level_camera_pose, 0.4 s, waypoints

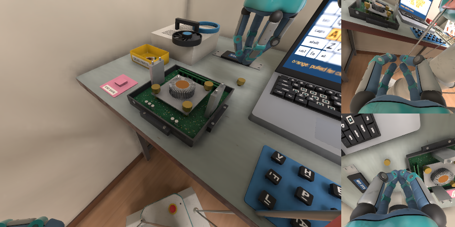R 164 125 265, -1 100 0, -98 -1 20, 1, tips 0 -7 124, 6 0 125, 0 7 124, -7 0 124. L -127 193 -26, 81 26 52, 41 -89 -19, 13, tips 0 14 123, 13 0 124, 0 -13 124, -13 0 123. Base. Head -21 50. Camera 1065, 0 77 64, 100 0 0
R541531316499600500402499520001t500500500i500500500m500500500r500500500 L468548243581526552541411481013t500500500i500500500m500500500r500500500 B500500500 E500500

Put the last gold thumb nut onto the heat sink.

R548537321499600500400499491000t500507497i492500495m500493496r509500496
